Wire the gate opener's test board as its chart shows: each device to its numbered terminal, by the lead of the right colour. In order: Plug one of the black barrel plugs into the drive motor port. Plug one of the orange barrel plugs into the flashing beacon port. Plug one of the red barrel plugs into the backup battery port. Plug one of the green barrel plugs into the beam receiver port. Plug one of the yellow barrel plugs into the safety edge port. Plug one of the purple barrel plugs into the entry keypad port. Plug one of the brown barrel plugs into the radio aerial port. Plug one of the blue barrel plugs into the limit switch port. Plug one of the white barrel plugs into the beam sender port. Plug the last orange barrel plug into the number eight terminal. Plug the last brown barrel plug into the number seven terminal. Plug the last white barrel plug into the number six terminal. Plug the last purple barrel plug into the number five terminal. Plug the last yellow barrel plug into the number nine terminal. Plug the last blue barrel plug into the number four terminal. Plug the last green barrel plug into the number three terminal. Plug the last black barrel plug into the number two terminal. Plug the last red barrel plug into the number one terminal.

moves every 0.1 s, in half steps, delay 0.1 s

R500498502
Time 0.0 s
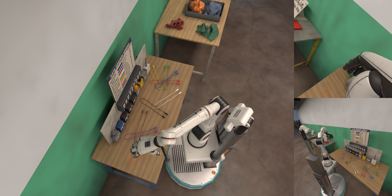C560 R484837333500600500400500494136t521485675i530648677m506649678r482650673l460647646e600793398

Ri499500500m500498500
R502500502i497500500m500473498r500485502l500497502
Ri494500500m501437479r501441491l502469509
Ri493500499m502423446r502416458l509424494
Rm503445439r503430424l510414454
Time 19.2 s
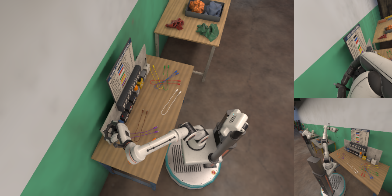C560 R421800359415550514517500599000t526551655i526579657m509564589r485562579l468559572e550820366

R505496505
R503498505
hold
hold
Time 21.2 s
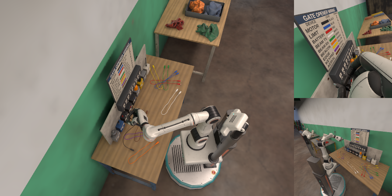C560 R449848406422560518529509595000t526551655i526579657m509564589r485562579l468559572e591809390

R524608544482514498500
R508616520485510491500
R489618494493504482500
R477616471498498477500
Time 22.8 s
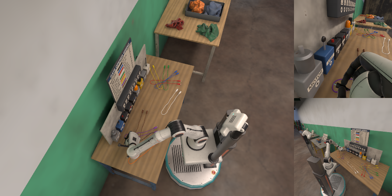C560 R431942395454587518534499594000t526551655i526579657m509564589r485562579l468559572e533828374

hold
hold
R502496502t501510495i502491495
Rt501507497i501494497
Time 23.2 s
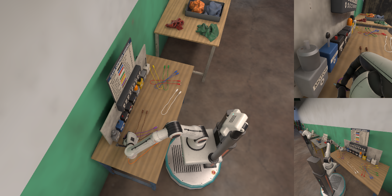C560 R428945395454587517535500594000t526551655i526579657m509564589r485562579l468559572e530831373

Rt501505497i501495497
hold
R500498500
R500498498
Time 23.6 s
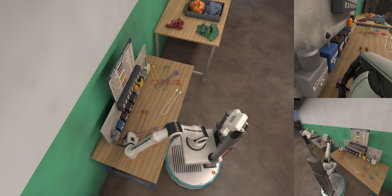C560 R427945396454587517535500594000t526551655i526579657m509564589r485562579l468559572e530831373

hold
hold
hold
R489498504497496493500
R476498507495494487500
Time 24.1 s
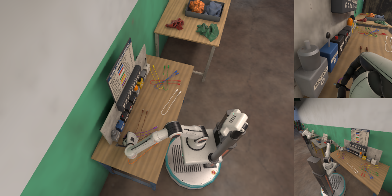C560 R427945395454587517535500594000t526551655i526579656m509564589r485562579l468559572e530831373

R471498511494496489500t500507497i501495498
R473498511
R480496508t500506498
R484498507
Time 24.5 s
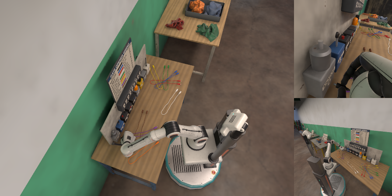C560 R422945397460591513532500595000t526551655i526579657m509564589r485562579l468559572e527834375

R489498506
R491498504
R495498503
Rt501506497
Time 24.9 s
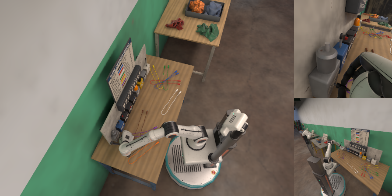C560 R419945398460591513532501595000t525551655i526579657m509564589r485562579l468559572e525835375

Rt501507497i501494497
Rt502509496i502492496
Rt502511495i502490495m500500501l501500501
R498496502t503516492i503486492
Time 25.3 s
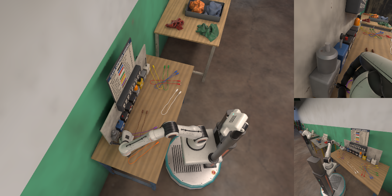C560 R418945398459590513532501595000t525551655i526579657m509564589r485562579l468559572e525835375

R494496501t503517491i503485491
R489496504i503484491l501500500
R485496505m500500499
R483494505i499483490
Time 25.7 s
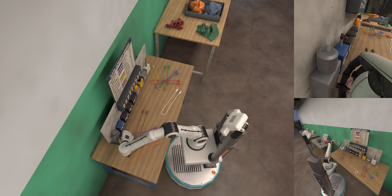C560 R418945398460591513532500595000t525552654i530580657m509564590r485562580l468559572e524836375

R481494502
R485496503
R489498504
R489496504
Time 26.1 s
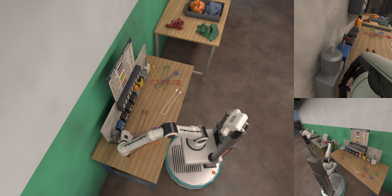C560 R416945399460591513532500595000t523552654i526580657m509564589r485562580l469559572e523837375

R489496504
hold
R496498501
R502498500
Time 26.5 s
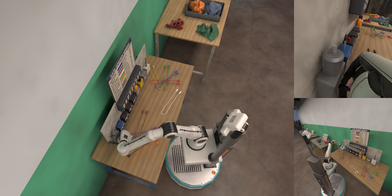C560 R415945399459590513532501595000t523552654i526580657m509564589r485562580l469559572e523837375

R506498499t506517492
R509498498
R511498498t504513494i502487493r500500499
Rt504514493
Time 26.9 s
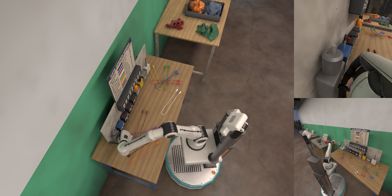C560 R415945399459590513532501595000t525552655i526579657m509564589r485562580l469559572e523837375

Rt503516492i503486492
R506496499t503518491i503485491
hold
hold
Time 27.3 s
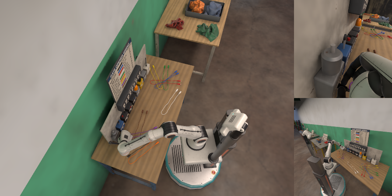C560 R416945399459590513532501595000t527551655i526579657m509564589r485562579l469559572e523837375

R500496502
R495496503
R495496503t502516492i503486492
Rt503516491i503485491
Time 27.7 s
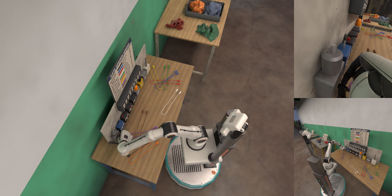C560 R416945399460591513532500595000t526552655i526579657m509564589r485562579l469559572e523837375

R498496502t503517491i503484491
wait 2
Rt502509496i502492496
Rt501500500i500499500l500500501
Rt500499500i500501500l500500501
Rt500498500i499502500l501500500
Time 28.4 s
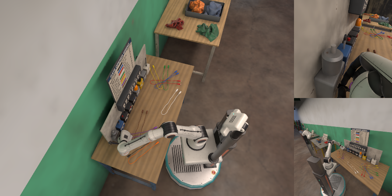C560 R415945399459590513532501595000t525551655i526579657m509564589r485562579l468559572e523837375

Rt500497500i500503500l501500500
R504500501t500497500i500503500
Rt500492499i499509499m500498506r500498505l501498503
R506496499t499492500i499510499m500497510l502496505
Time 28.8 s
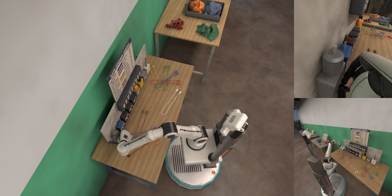C560 R415945399459590513532501595003t525549655i526582658m509564589r485561579l468559572e523837375

R515488499t499495499i499507499m500497511r500497510l501499506
R523478496500498500500m500500509r500499506l501499504
R534468493500490498500m499501506r500500505
R543464490503480496500m499501504r500500503l500500502
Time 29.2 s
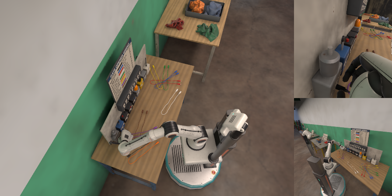C560 R418943398459590513531501595013t525542654i524591656m509561601r486558588l469557579e526834376

R547464491505464495500r500500503l500500502
R549470491507450493500m500500502r500500503l501500502
R546474493509442494500r500499502l501500502
R544478493509438494500l501500502
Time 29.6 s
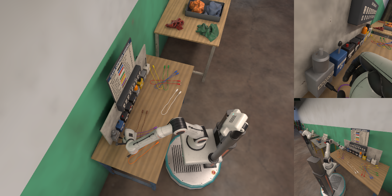C560 R427935395460591506505496600014t524542654i524592656m508561604r486558592l469556581e540823378

R542482494507436493500r500499501l500500503
R542486494507438493500
R542488492507438495500
R542488492505436495500
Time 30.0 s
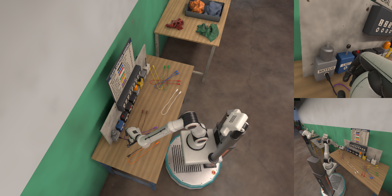C560 R437932393465593494457490590014t524542654i524592656m509561605r486557594l469556584e558814384

R542490492507438495500
R540492492507438497500
R534494493505446497500
R529496496505456497500
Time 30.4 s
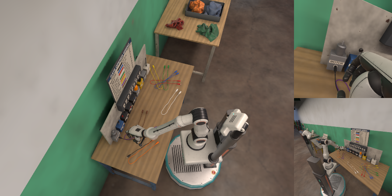C560 R446930390473595484420487558014t524542654i524592656m509561605r486557594l469556585e573810388

R525496497505458497500
R527496495507452495500
R532496494507446495500
R536500491507440493500
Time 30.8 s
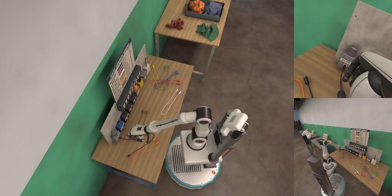C560 R453930388482597482404487526014t524542654i524592656m509561605r486557594l469556585e578810389

R536500491508434491500
R534502493510434490500
R534502493510432490500
R532504492508430489500
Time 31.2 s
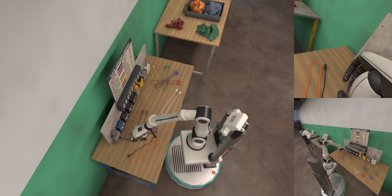C560 R462930386496599485403493477014t524542654i524592656m509561605r486557594l469556585e577810391

R528504491506432489500
R528506491507430487500
R528506491507430485500
R526508491507432485500
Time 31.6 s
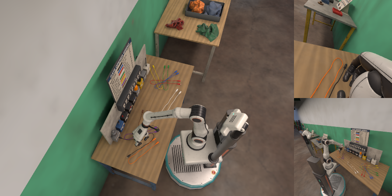C560 R470931384510599495429503430014t524542654i524592656m509561605r486557594l469556585e568811393

R526508491507432485500
R526510491507432485500
R526510491507434483500
R526512491508432481500
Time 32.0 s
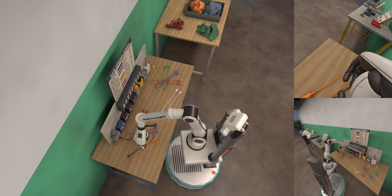C560 R477933383519598509475514404014t524542654i524592656m509561605r486557594l469556585e556815394

R526516491508432479500
R526518491509436477500
R528520493509438475500
R527524495507446475500
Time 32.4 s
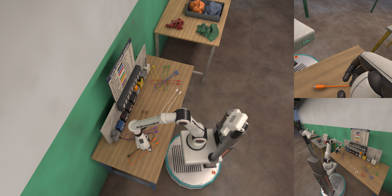C560 R484936383524593527528520406014t524542654i524592656m509561605r486557594l469556585e544820391

R529530498505458475500
R527532499504474478500
R522528504503490486500
R513518505502500492500
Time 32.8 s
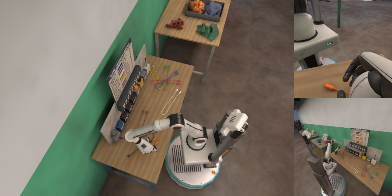C560 R491942383529587540560516422014t524542654i524592656m509561605r486557594l469556585e534826386

R507508504
hold
hold
hold
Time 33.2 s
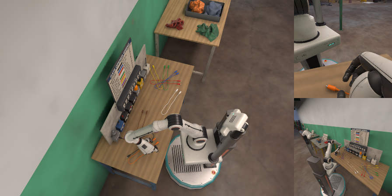C560 R492945383532586540561514422014t524542654i524592656m509561605r486557594l469556585e532828386

hold
hold
R502500500
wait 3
R516506511
R531514520500498500500
R536520526498498500500
R532522525
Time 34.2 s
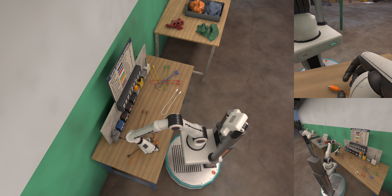C560 R496947386532586540561514422014t524542654i524592656m509561605r486557594l469556585e533827386

R522526515
R509528506
R502524500
R500518500
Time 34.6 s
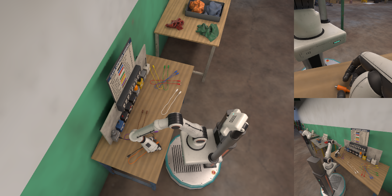C560 R500953389532586540561514422014t524542654i524592656m509561605r486557594l469556585e532827388

R502510500
R502502500
hold
Rt500500501
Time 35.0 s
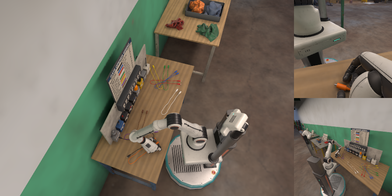C560 R500956389532586540561514422013t525542654i525592656m509561605r486557594l469556585e531828388

R502500500
R502504500
R502510500t499500500
hold
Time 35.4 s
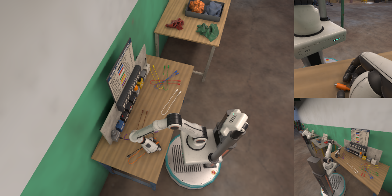C560 R500956389531586540562514422013t525542655i525591656m509561605r486557594l469556585e531828388

Ri499500501
Rt498499501
Ri499501502
Rt498501501i499499502
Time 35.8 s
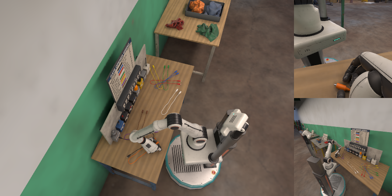C560 R500956388531586540562514423012t525543654i525590655m509561605r486557594l469556585e531828387

Rt499504500i500497501
Rt499505500i500496501
Ri500496501
Ri500496501
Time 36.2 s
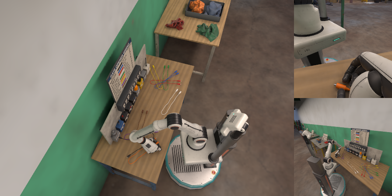C560 R500956388531586540562514422006t526546654i525587656m509561605r486557594l469556585e531828388

Rt498502500i500496501
Rt498502501i500496501
Rt498503501i500496501
Rt498503501i500496501
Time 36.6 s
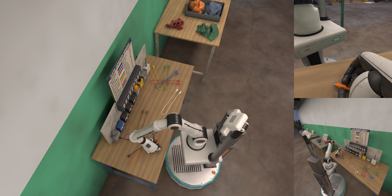C560 R500956388531586540561514422001t526549654i526582656m509561605r486557594l469556585e531828388

Rt498499500i500496500
Rt498501499i500499499m500501500
Rt499504497i501496497m500500497r500500497l501500497
Rt499508496i501494496m500500495r500500496l501501496
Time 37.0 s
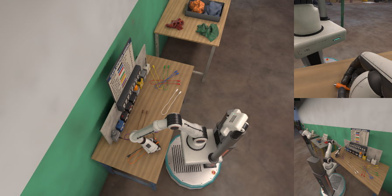C560 R500956388531586540561514422000t526551654i526580656m509561605r486557594l469556585e531828388

Ri501493497r500500496
Rt499508497i501492497m500500495r500500496l501501496
Rm500500496r500500496
Rm500500496r500501496l501501497
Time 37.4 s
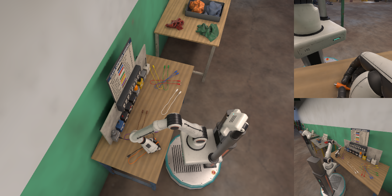C560 R500956389531586541561515422000t526551654i526580656m509562599r486557588l470557579e531828387

Rm500500496r500501496l500501497
Rm500500496r500501496l500501497
R502502502t500509496i502492496m500500496r500501496l500501497
R504486503500500502500t500510496i502491496m500501496r500501497l500501497
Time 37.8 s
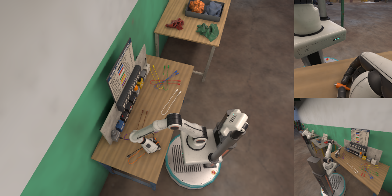C560 R500956389531586540561514422000t526551654i526580656m509562594r486558583l469558575e531828388

R504464503500500508500t500511495i502490495r499501497
R502438502499502514500t500508497i501493497m500501497r499502498l500501498
R495420503498504520500t499505498i500496498m500502498
R482406507498514530500t500505498i501495498r500502499
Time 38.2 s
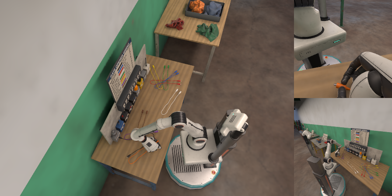C560 R499947389524588540559519422000t525551654i526580656m509563590r486560580l469560572e539823388

R469402512498526540500t500506497i501494497
R451410519497540544500t501508497i501493497
R436422522497550546500t501509496i501492496
R426436522495550544500t501510496i502491495
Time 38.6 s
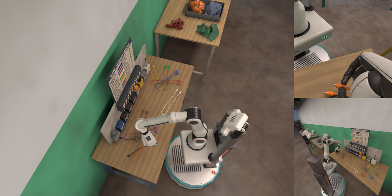C560 R489927392504593536531533411000t525552654i526580656m509564589r486561579l469560572e562813390

R420442521494550542500t501511495i502489494
R414444523492552541500
R409444525489554543500
R411446527487556542500
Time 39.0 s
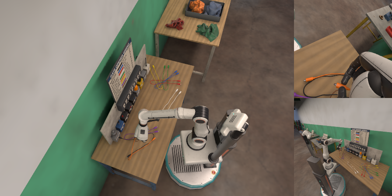C560 R470914397489594532483530406000t525552655i526580656m509564589r486561579l469560572e574810391

R417446528488556540500
R429446531486556540500
R439444531483558542500
R456448528482556541500
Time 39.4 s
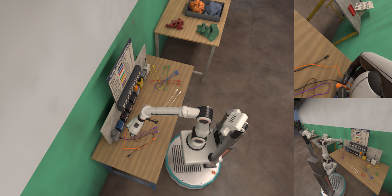C560 R452901403475592529438508422000t525552654i526580656m509564589r486561579l469560572e580809390

R466450526482554539500
R474450525482554537500
R481450525480554537500
R487448526478554538500
